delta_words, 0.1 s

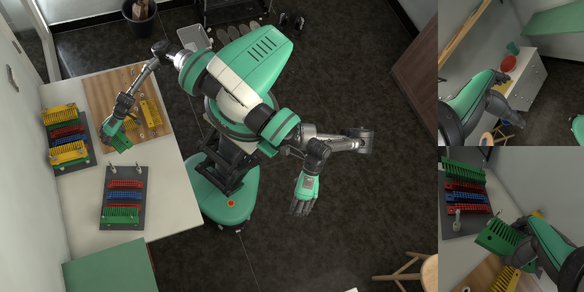R -355 1606 750, 0 100 0, -70 0 -72, 65, tips 16 7 124, 21 87 125, 4 87 125, -12 87 122, -27 84 109. L 356 1284 392, -1 100 -1, 19 1 98, 96, tips 15 12 123, 21 -106 124, 4 -106 125, -13 -107 122, -28 -104 102. Base. Camera 1766, 6 91 41, 100 -7 0

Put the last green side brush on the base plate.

R right 16 up 11 near 44 ccw 15 close 15t502557479i499467494m500481497r501492499l500496501 L right 0 B500500500
